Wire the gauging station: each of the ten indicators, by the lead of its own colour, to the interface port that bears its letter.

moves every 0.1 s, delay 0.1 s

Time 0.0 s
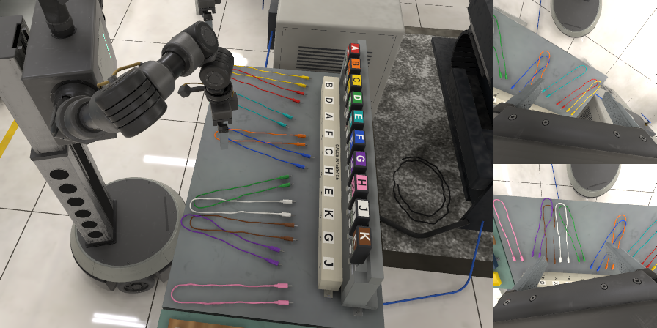C553 R485718443500600500482500598110e450639392 L472706540500600500482500598110e412616571

hold
R500498500 L500498500
R500494500e500495500 L500494500e500495500
R500489500e500488500 L500489500e500488500
R500483500e501482500 L499483500e501481500
R499478500e500478500 L499478500e500477500
R499472500e498474500 L499472500e498475500
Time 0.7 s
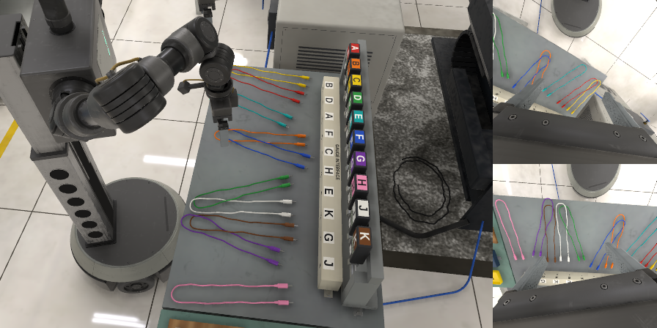C553 R486714443500600500482500598110e449635392 L472703540500600500482500598110e412612571

R500470500e498473501 L500470500e498475500
R500472500e498474501 L500472500e498475500
R500474500e500475501 L500474501e499476500
R500476500e500476500 L500476501e500476500
R500476500e500477500 L500476500e500476500
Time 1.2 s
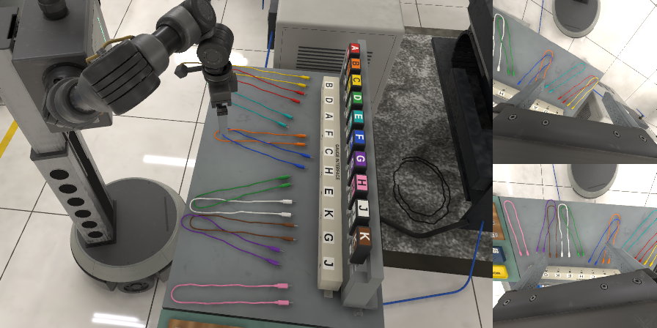C553 R485701443500600500482500598110e449623392 L472689540500600500482500598110e411601571

R500477500e501477500 L500477500e501477500
R499477500e500477500 L500477500e500477500
R499478500e500477500 L500478500e501477500
R500477501e500476500 L500477500e500477500
R500476500e500477500 L500477500e500477500
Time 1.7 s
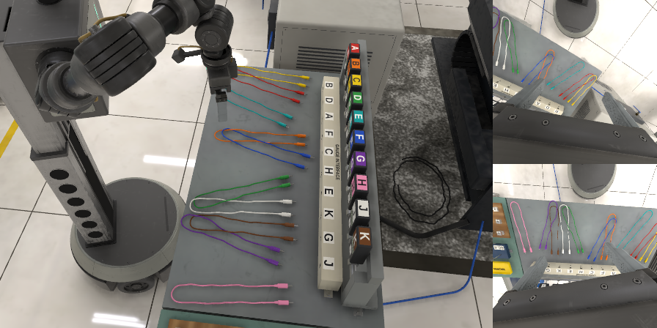C553 R485690443500600500482500598110e449612392 L472678540500600500482500598110e411589571

R500477500e501478500 L500478500e500477500
R500478500e501478500 L500478500e500477500
R500478500e500477500 L499477500e500477500
R500478500e500477500 L500477500e500477500
R500476500e500476500 L500477500e500477500
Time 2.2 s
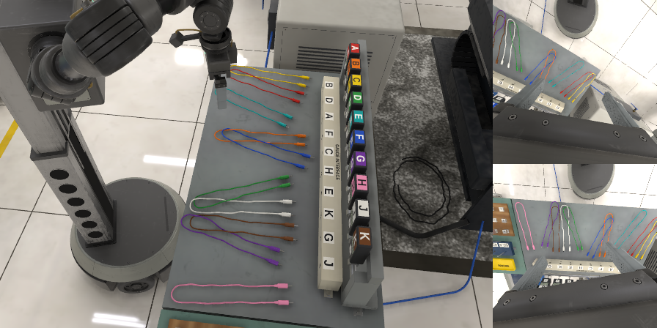C553 R486679443500600500482500598110e449601392 L472667540500600500482500598110e411578571

R499476500e500477500 L500477500e500477500
R500477500e500477500 L500477500e500477500
R500480500e502479499 L500480500e501477501
R500486500e503482499 L500485500e503480501
R500492500e502489499 L500492500e502487501
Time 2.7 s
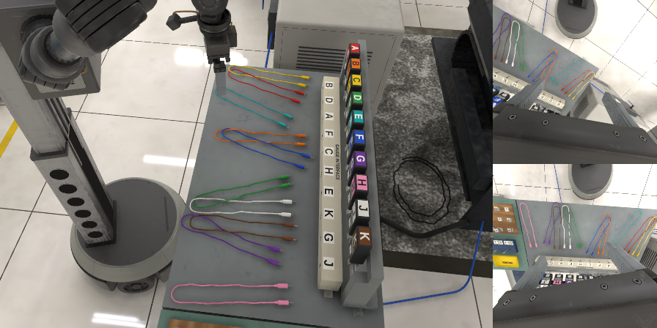C553 R485668443500600500482500598110e449590392 L472657540500600500482500598110e411567571

R500497500
hold
hold
hold
L499499501
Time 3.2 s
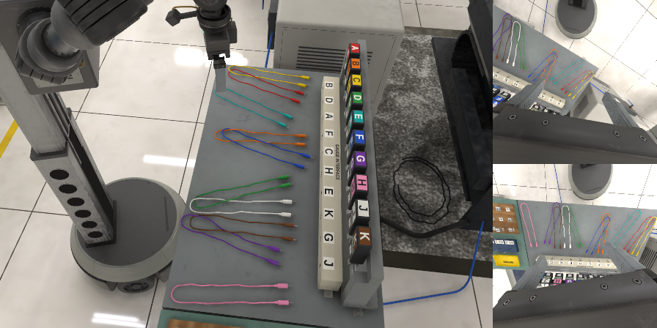C553 R486666443500600500482500598110e450587392 L472655539500600500482500598110e412564571

B500500494
B500500483
B500500469
L500499497 B501500458
R499500497 B501500447
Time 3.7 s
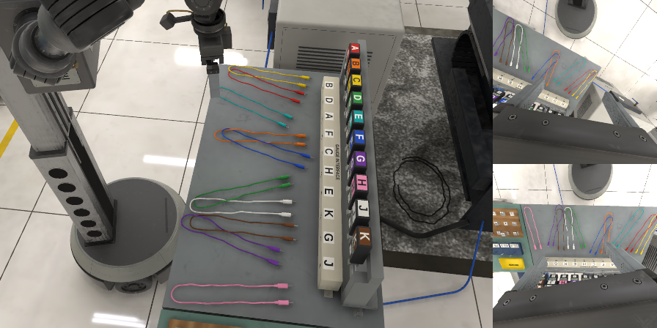C553 R483666438500600499487501599110e445587388 L474655536500600500487500599110e415564569

R499500497 B501500438
B500500431
B500500425
R498499500 L499499500 B501500422
B501500419
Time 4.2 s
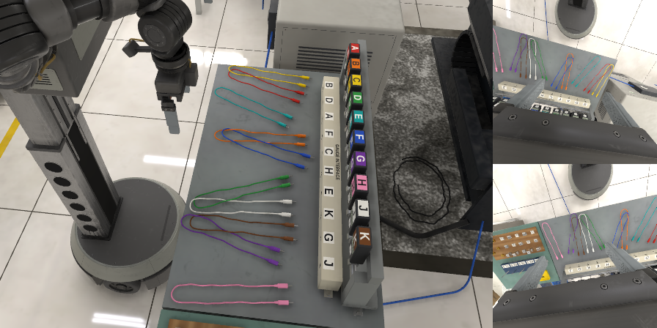C553 R464666409500600500512500599110e418587373 L480655506500600500512500599110e430564555

B501500421
B501500422
B501500428
B500500434
B500500442
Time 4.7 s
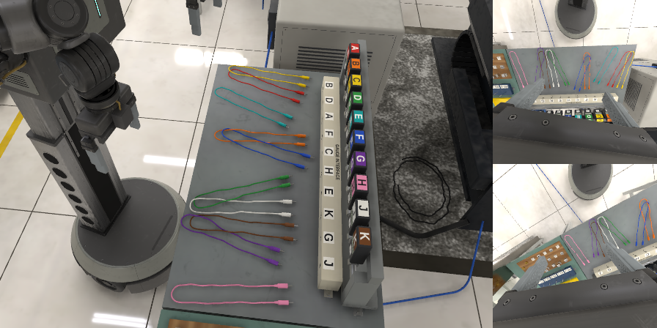C553 R436666385500600500539500592110e381587363 L478654473500600500539500592110e444564535

R500499502 B501500452
R501499502 L500500502 B501500463
B500500475
R503500501 B500500488
L501500503 B504500502
